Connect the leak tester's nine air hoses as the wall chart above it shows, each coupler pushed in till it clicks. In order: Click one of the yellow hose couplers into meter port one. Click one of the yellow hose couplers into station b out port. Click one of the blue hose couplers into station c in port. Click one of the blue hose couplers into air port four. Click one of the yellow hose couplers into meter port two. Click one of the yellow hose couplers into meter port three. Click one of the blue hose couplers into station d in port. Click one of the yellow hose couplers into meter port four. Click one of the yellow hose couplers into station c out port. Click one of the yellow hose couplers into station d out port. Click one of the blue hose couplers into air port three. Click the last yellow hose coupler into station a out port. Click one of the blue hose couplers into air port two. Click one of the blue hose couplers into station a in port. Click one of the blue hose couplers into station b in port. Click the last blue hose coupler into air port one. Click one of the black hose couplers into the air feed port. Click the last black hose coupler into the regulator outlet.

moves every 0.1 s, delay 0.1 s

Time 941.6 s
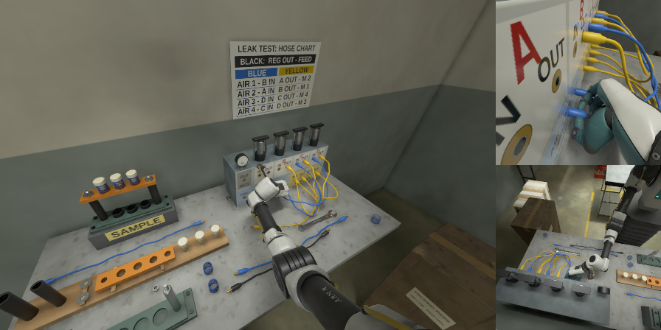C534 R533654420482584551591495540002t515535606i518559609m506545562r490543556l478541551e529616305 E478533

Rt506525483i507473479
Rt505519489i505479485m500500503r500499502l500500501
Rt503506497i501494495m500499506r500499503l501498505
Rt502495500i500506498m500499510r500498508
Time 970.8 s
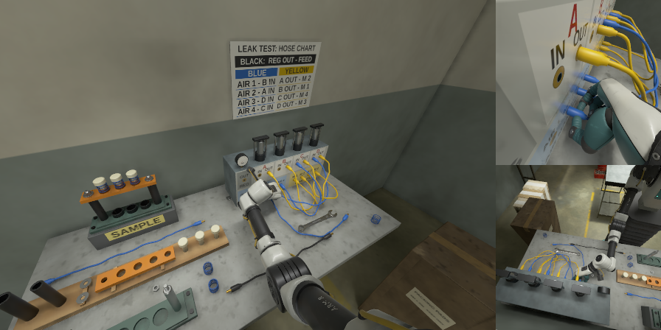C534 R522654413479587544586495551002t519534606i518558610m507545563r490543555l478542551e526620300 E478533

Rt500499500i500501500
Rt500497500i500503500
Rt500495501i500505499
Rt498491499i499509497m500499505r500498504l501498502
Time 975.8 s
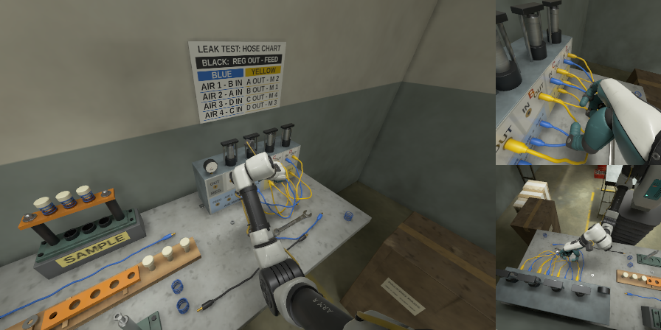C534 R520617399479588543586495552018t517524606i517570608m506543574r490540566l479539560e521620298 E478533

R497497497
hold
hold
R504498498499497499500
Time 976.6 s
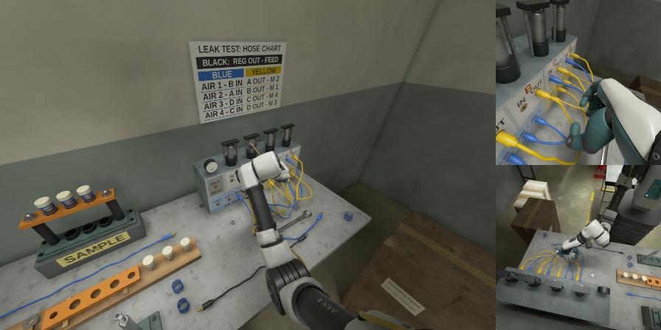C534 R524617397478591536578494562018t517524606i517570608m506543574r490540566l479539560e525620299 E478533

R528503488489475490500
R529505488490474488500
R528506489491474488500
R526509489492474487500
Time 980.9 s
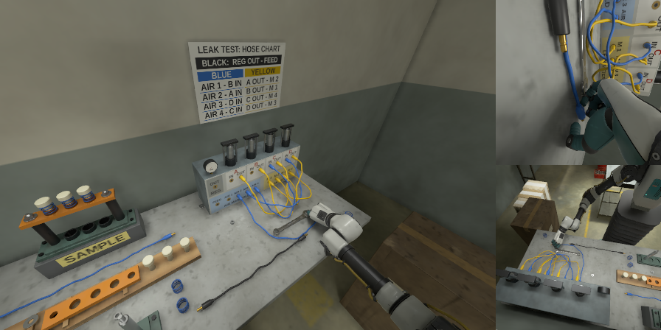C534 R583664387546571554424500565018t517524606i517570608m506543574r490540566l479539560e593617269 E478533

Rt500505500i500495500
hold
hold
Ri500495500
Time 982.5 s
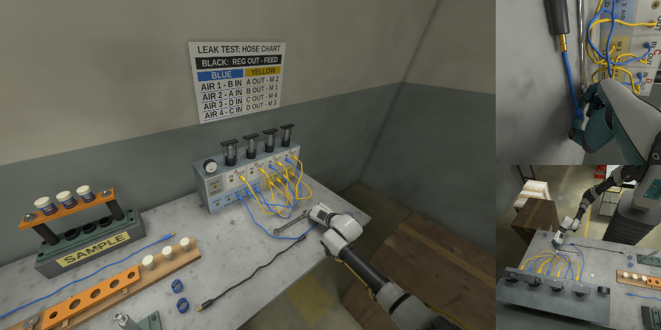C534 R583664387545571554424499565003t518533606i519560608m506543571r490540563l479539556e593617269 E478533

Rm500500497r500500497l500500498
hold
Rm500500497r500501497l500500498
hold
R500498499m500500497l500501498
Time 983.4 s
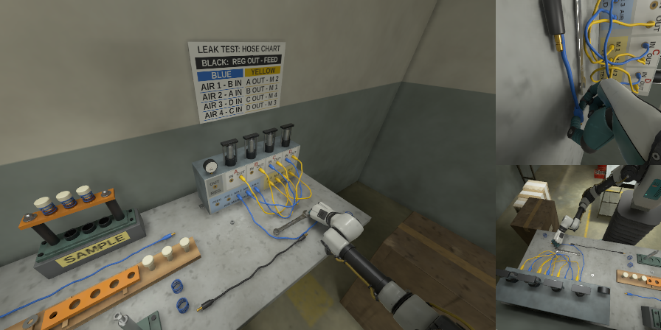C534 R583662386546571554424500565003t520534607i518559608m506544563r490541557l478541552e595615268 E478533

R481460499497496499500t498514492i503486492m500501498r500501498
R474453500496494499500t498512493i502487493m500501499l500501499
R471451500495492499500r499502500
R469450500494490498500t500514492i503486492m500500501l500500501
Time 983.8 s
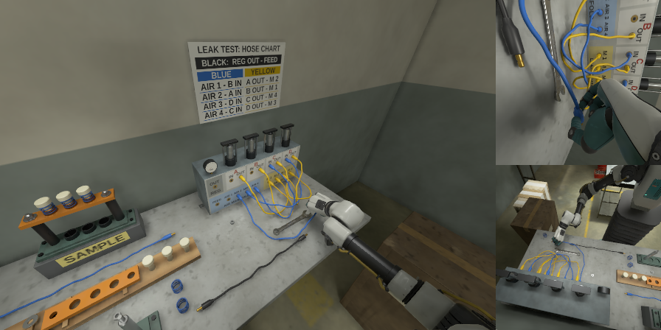C534 R576647386543572554420503560004t519533607i518559608m506545561r490542555l478542550e601608272 E478533

R468452499494488498500t501516490i504483489
R465456499495486499500t501519488i504481487
R461463499496484500500t501516490i503483489
R456473499497482501500t502519488i504481487
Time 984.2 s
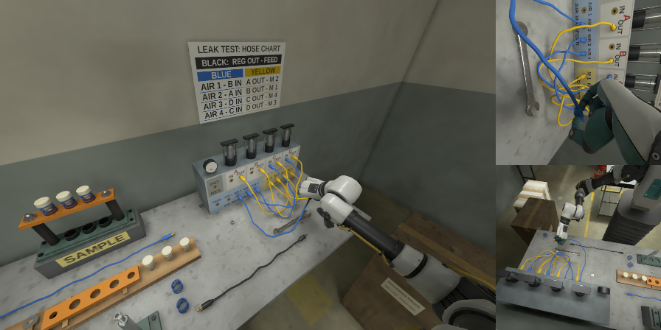C534 R563629386537575555412509546004t518533607i518559609m506545562r489544555l478542551e603600280 E478533

R451481499499480502500t503521487i504479485
R448486498500478502500t503523485i503477483
R447487498501476502500t503525483i505475481
R446487499503475501500t504525482
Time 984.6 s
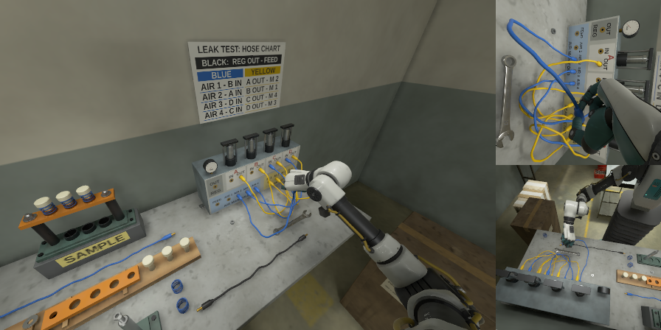C534 R544620386519577561402508520004t517533606i518559609m506545562r489544555l478542551e591608288 E478533

R447487499504475501500
R447488498505474501500
R449488498506473500500
R451489498507473500500
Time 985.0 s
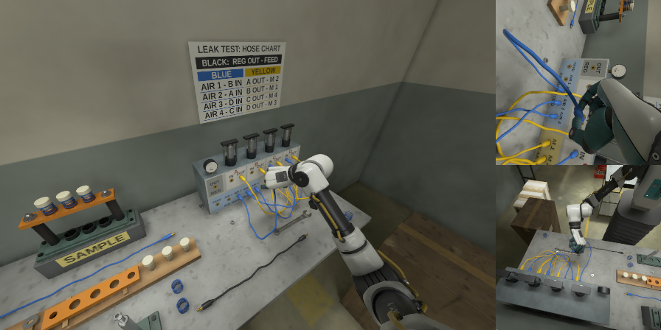C534 R522616385495574567401507485004t518534607i519559609m506545562r489544555l478542551e574616296 E478533

R453490498508474500500
R457496501509477500500
R461504506508481500500
R469515512505488500500
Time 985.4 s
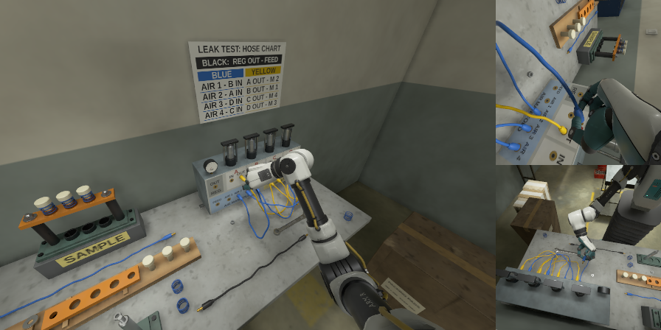C534 R502613385471566569413511452004t519534607i519559609m506545562r489544555l478542551e556617302 E478533

R478523516502494500500
R485527517t502523484i505477483
R489526515t502525482i505475480
R490519513
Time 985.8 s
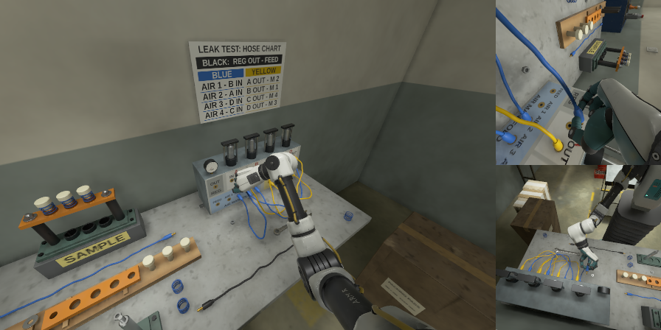C534 R492621391462563568419513443004t519534607i518559609m506545562r489544555l478542551e544617305 E478533

R491512511
R493505509i505475480
R496502505t502522485i504478484
R498499502t501518488i503481487m500501499r500501499l500500499
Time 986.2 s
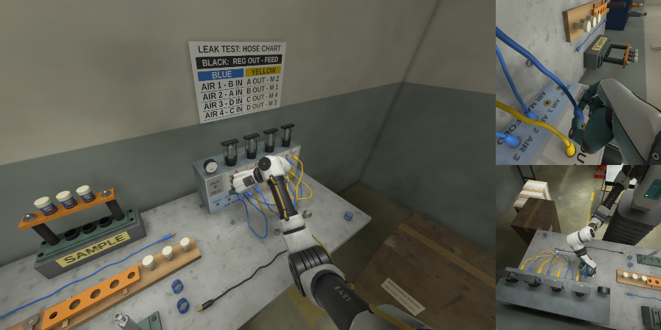C534 R488628397462563568419513443004t518534607i519559609m506545562r489544555l478542551e539616306 E478533

Rt501513492i503485491
Rt500512493i502487492r500500499
Rm500499501l501500500
hold
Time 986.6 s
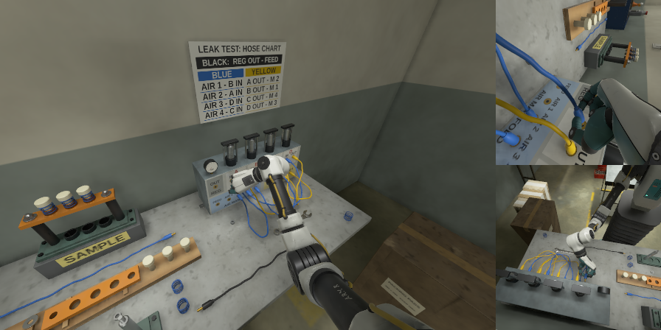C534 R488628398463563568419513443004t518533607i518559609m506546561r490544555l477542550e539615307 E478533

hold
hold
R499498497t502511494r500500501l500500501
hold
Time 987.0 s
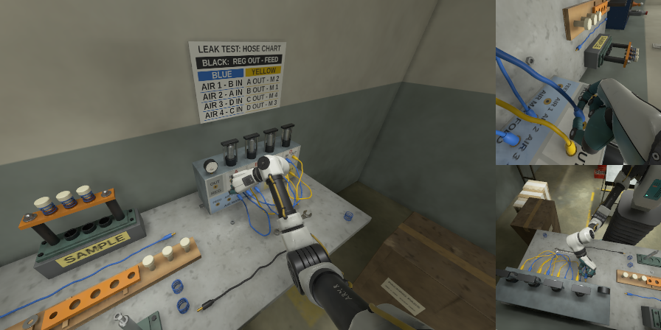C534 R488628398463563568419513443004t516534606i519559609m506545562r490544555l478542550e538615307 E478533

hold
R500498499
hold
hold
hold
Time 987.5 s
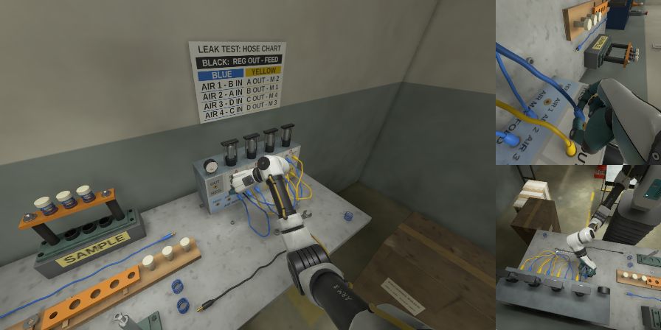C534 R488628397463563568419513443004t517534606i520559609m506545562r490544556l477542551e539616307 E478533

hold
hold
Rt503512494
hold
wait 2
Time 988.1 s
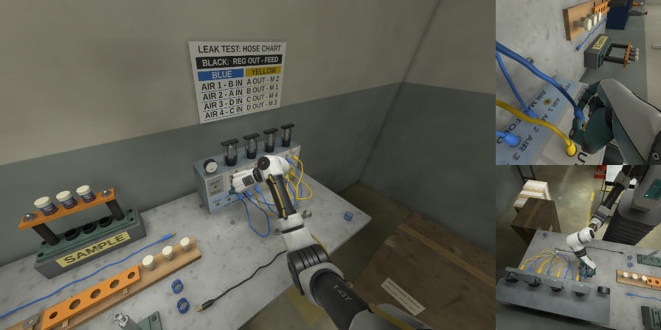C534 R488628397463563568419513443004t517534606i520559609m506545562r490544556l477542551e539616307 E478533

hold
hold
hold
hold
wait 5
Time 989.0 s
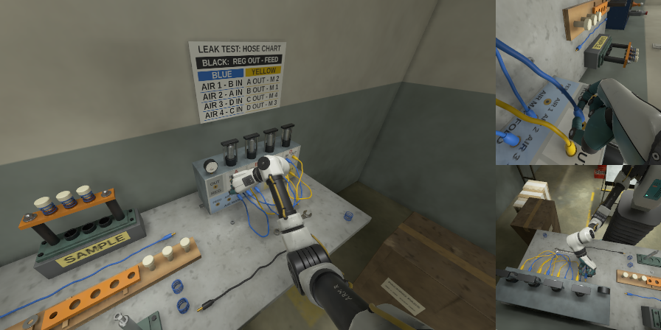C534 R488628397463563568419513443004t518533606i520559609m506545562r490544556l477542551e539616307 E478533

hold
hold
hold
hold
hold
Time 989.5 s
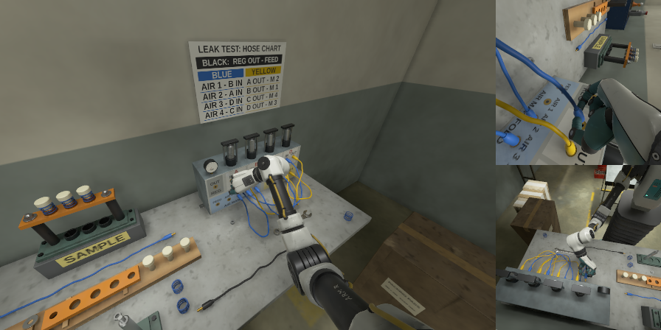C534 R488628397463563568419513443004t518533606i520559609m506545562r490544556l477542551e539616307 E478533

hold
hold
Rt503512494
hold
hold
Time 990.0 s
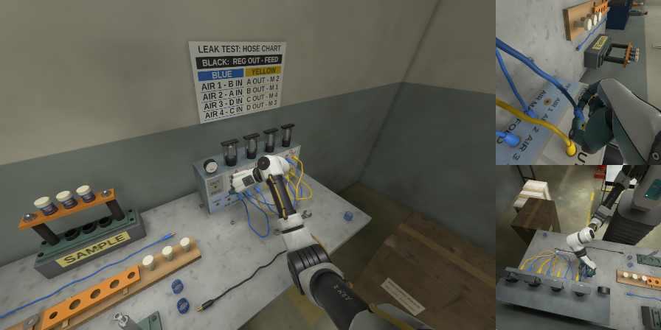C534 R488628397463563568419513443004t518533606i520559609m506545562r490544556l477542551e539616307 E478533

hold
hold
hold
hold
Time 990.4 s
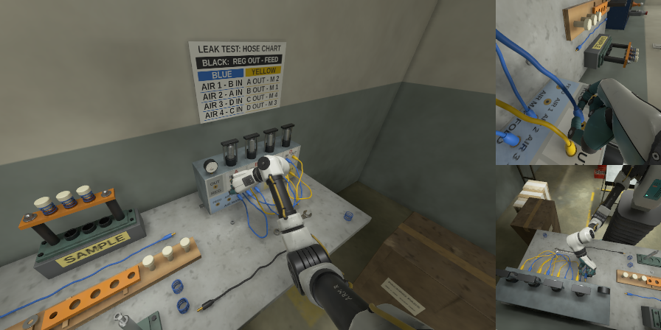C534 R488628397463563568419513443004t519533606i520559608m506545562r490544556l477542551e539616307 E478533

hold
hold
hold
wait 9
R497499501
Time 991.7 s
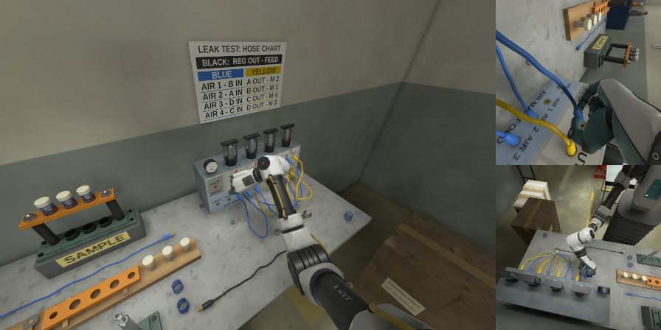C534 R488628397463563568419513443004t519533606i520559608m506545562r490544556l477542551e539616307 E478533

R494499503
R492499505
R493498506
R495497505496500497500
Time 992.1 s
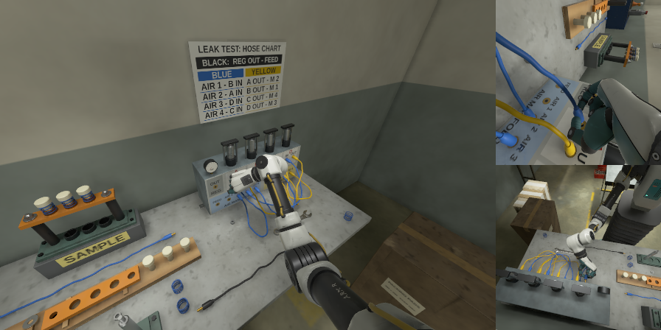C534 R486628399462563568419513443004t519533606i520559608m506545562r490544556l477542551e537614308 E478533

R496494504493500495500
R497494502491500494500
R497494502492500494500t501514493i501486492
R498495501495501496500t501516491i502484490
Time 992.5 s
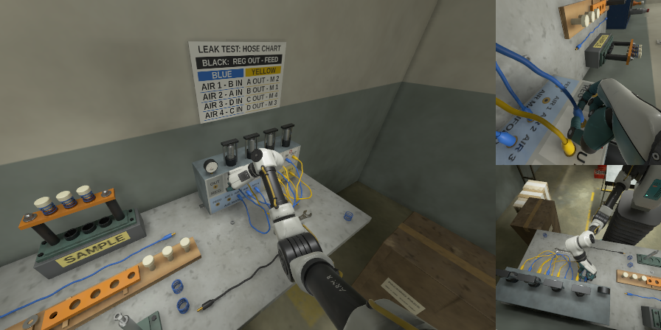C534 R485628401466570562420513442004t520533606i520559608m506545562r490544556l477542551e532609312 E478533

Rt501519489i500482488
Rt502521487i500480486
Rt503524485i503478484
Rt503526483i505476482
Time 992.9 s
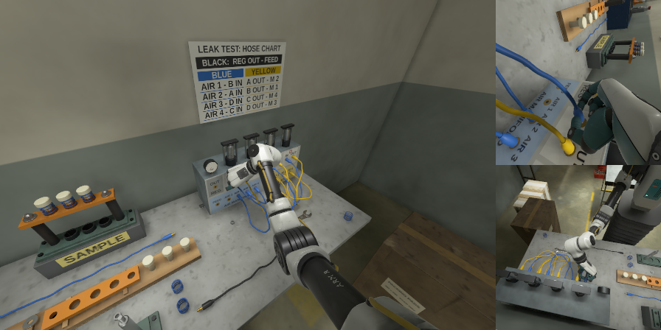C534 R485627401469574559420513442004t520533606i519558608m506545562r490544556l477542551e530607314 E478533

R499497501500500500500t502526482
R499497502500499500500
R498496505501496500500
R497496507501495500500
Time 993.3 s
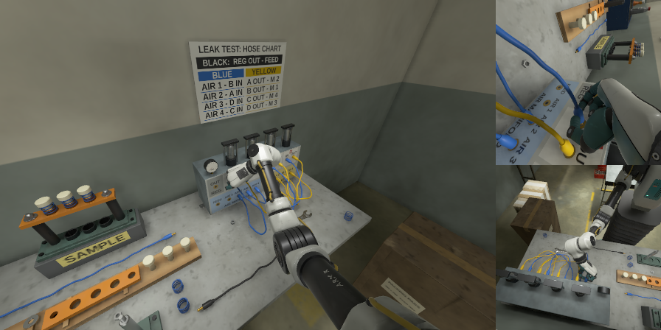C534 R484628401468575558420512441003t521534606i518558608m506545562r490544556l477542551e530606314 E478533

R497496508501495500500
R498496505501497500500
R498496505
Rt499524484
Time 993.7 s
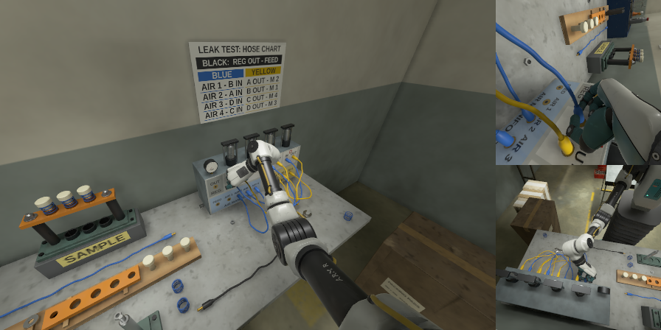C534 R483628402465575556425513436002t523535606i518559608m506545562r490544556l477542551e528602317 E478533

hold
R499496505
hold
hold
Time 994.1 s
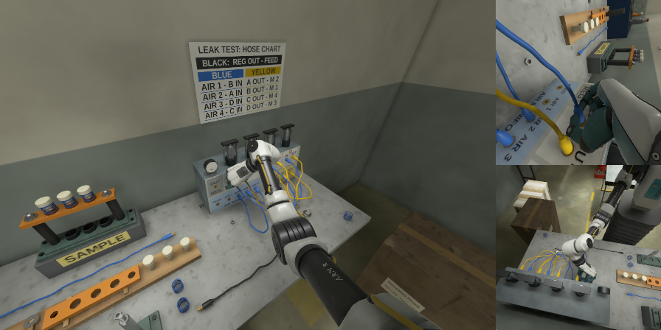C534 R483628403465575556425513435002t523535606i518559608m506545562r490544556l477542551e528601318 E478533

hold
R499497504t499520488i505479486
R499497503t499508496i502491496
R499497502t500499500i500501500
R499498501t500497501i499503500
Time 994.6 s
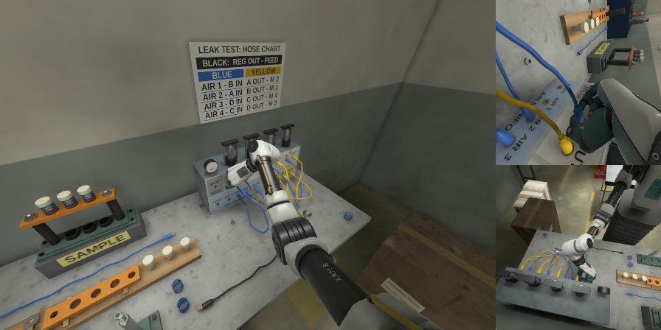C534 R484628403465575556425513436003t523534606i519559608m506545562r490544556l477542551e528602318 E478533

R499499499t500495501i499504500
R500500497t497491501i499507499m500499505r500500503l500499501
R501500495502503501500t495490501m500499506r500498505l501497503
R503500495503506502500t494491502m500500506r500497507l501498506
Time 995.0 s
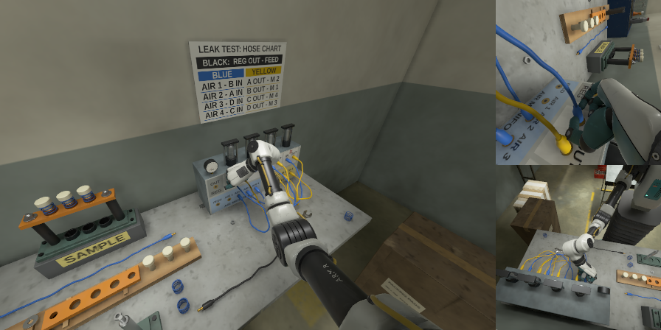C534 R483627402465574557424513436011t521529606i517566608m506544565r490543557l477541551e529602317 E478533

R504501495503508503500t496493500i500501500m500500506r500499504l501499504
R504500495503507503500t498495499i500499500m500500505r500500502
R502500496502505502500t499498499m500499504r500500502l500500502
Rt501500499
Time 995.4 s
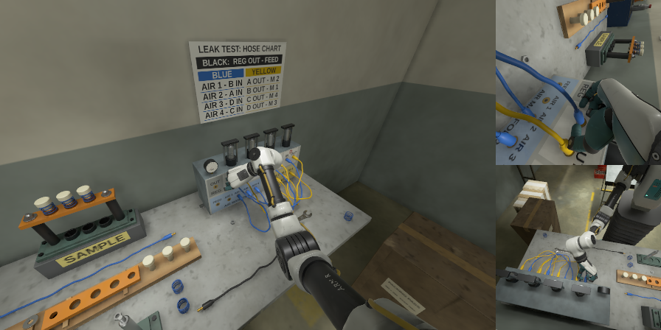C534 R485628401468571563418513444019t514522606i517567608m506544572r490542563l478540556e531609312 E478533

Rt501501499r500500502
Rt502502499m500500501r500499501l501500502
Rt503502500r500499501
Rt503502500r500499501
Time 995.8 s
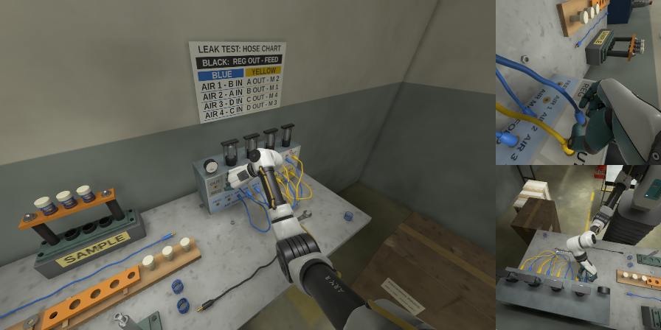C534 R485628401469570564417513445017t515523605i517567608m506543574r490541565l478539559e532610311 E478533

R499498498t503502500
Rt502504501i501495500
R499498499
Rt500504501i500495500
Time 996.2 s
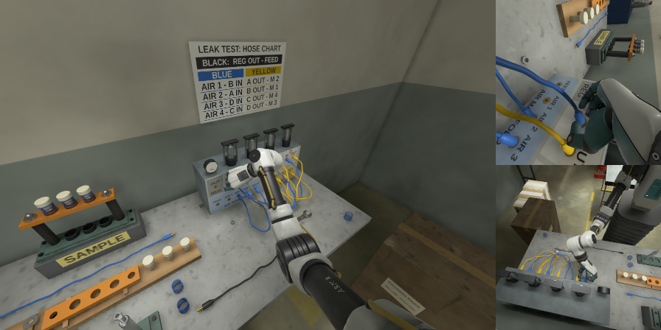C534 R485628401469570564417513445012t517527606i518564608m506543574r490540566l479540559e532610311 E478533

Rt500503500i500495500
Rt500503500i500495500
Rt500503500i500495500
Rt500499500i500499500
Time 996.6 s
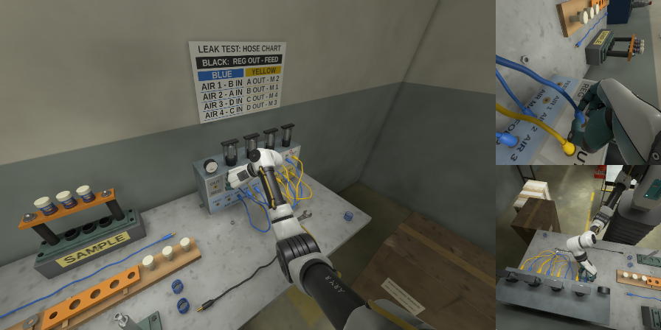C534 R485628401469570564417513445006t517530606i518559608m506543574r490540566l479540559e532610311 E478533

Rt501509496i502491495m500500499r500500499l500500499
Rt502519490i504483488m500500497r500500497l500500497
Rt503526484i505477482
Rm500500497r500500497l501501498
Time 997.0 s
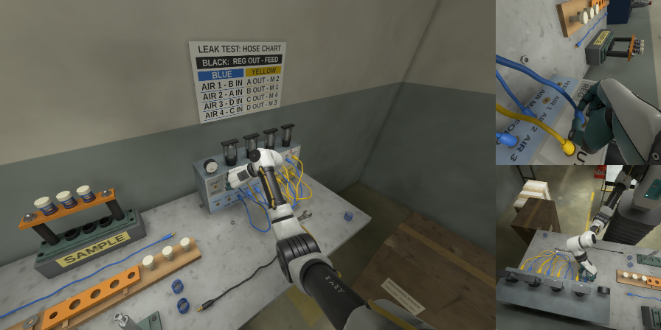C534 R485628401469570564417513445004t518532606i518558608m506543572r490540564l478540557e532610311 E478533

Rt504526483i506475480m500500497r500500497l501501498
Ri506474480m500500497l501501498
Rt503525483i506474479m500500497r500500497l500500498
hold
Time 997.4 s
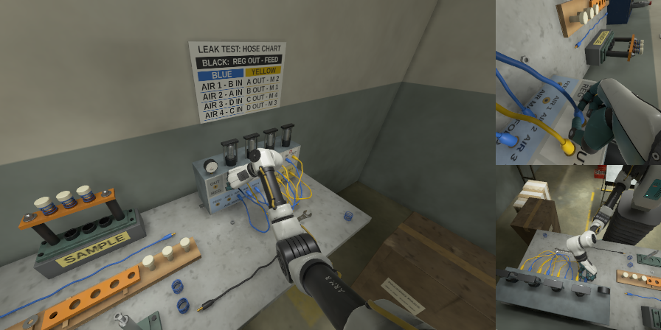C534 R485628401469570564417513445003t518533607i518559609m506543569r490540561l479541555e532610311 E478533

Rm500500497r500501497l500500498
R497497502500499500500
R496497504500497500500m500500497r500501498l500501498
R494496508501495500500
R492496511501494500500
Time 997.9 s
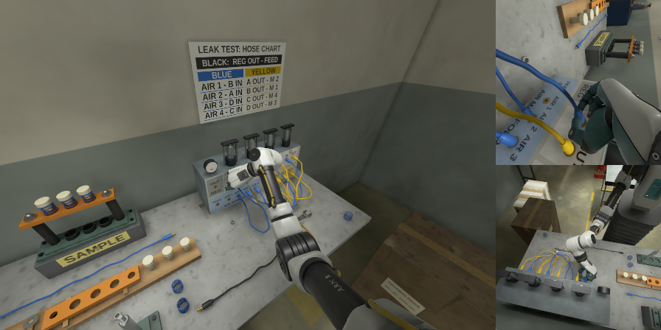C534 R484627401468571563418513444003t519533607i518559609m506543565r490541557l478541552e531609312 E478533

R491495513501494501500m500501499r500501499
R490496514500494501500
R492497512500496500500t499525482i506475481m500502499r500502499
hold
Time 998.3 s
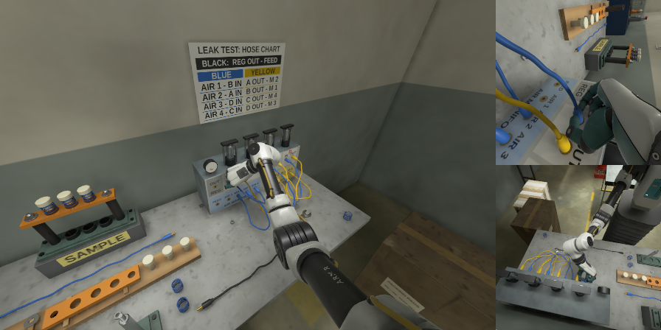C534 R482627404462571560424513437003t523533606i518559607m506544563r490542556l478541551e529603317 E478533

hold
R494497509
hold
R494497509
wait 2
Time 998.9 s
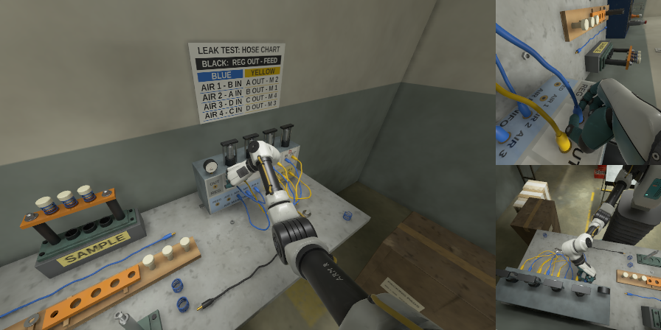C534 R482627405461571559425513435003t524534605i518559608m506545562r490543556l478541551e528602319 E478533

R496497505
R498498501
R501499497
R502499494
R502499494500500500500
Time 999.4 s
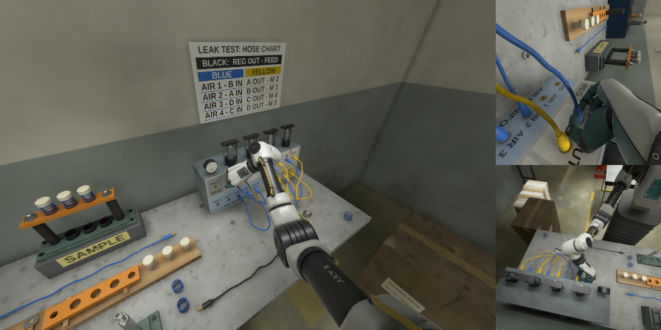C534 R483627403461570560425513436003t524534606i518559608m506545562r490543556l478541551e530604316 E478533

hold
hold
Rt499519488i505479486
Rt500507496i502492496
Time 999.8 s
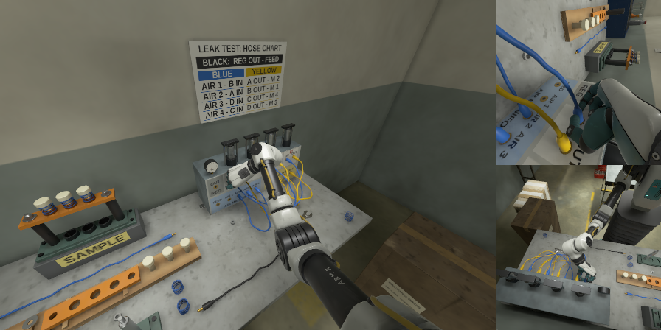C534 R484627402461570560425513436003t523534606i518559609m506545562r490543556l478541551e531605315 E478533

Rt500499500i500501500
Rt501497500i500503500
Rt501495501i499505499
Rt498492501i499508498m500499505r500498504l500499501
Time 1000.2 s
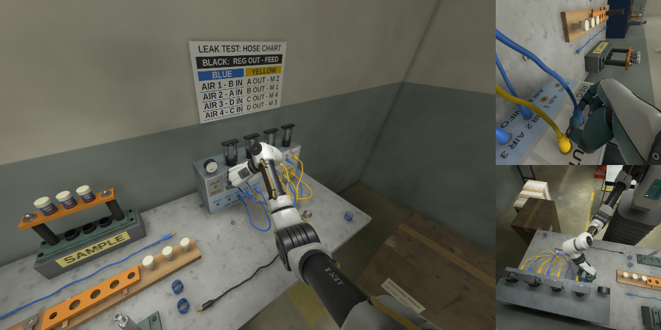C534 R484627402461570560425513436006t523532607i518561610m506545562r490543556l478541551e531605315 E478533

Rt495493501i499505499m500499506l501498505
Rt494494500m500500506r500498507l500499504
Rt495496499m500500506r500500504
Ri500499500m500499505r500500504l500500502
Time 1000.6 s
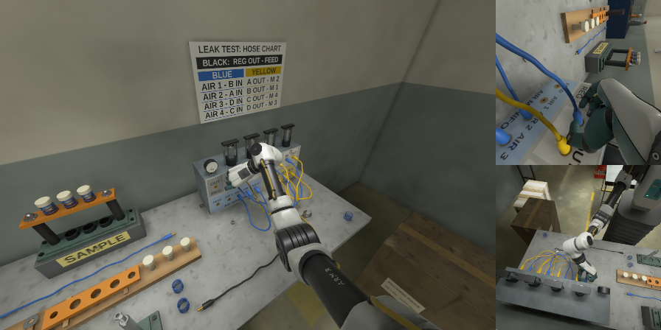C534 R484627402461570560425513436015t518526607i517567608m506545568r490541561l478540555e531605315 E478533

Rt499499499m500499504
Rt500500499r500500502
Rt500501499r500500502l500500502
Rt501502500
R500496498t502502501r500499501
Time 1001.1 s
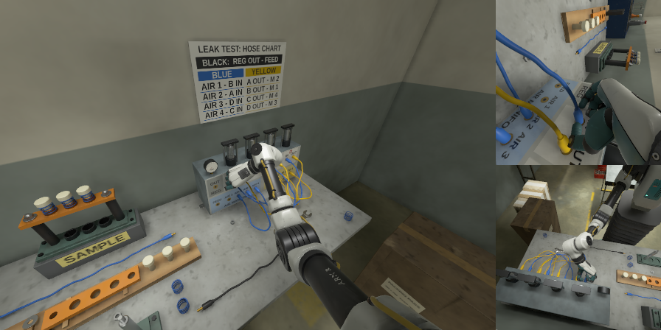C534 R484627402461570560425513436016t515525605i517566608m506544574r490541566l478540558e531605315 E478533

R501493497t502502501l501499501
R503487494
R505480489
R508472484t500497500i500504500
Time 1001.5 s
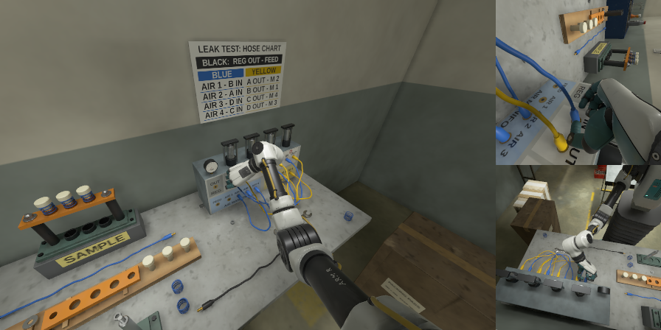C534 R485624400461570560425513436013t517527606i517566608m506544574r490540566l479539559e532605315 E478533

R512466478
R517467472
R521474466
R521484466
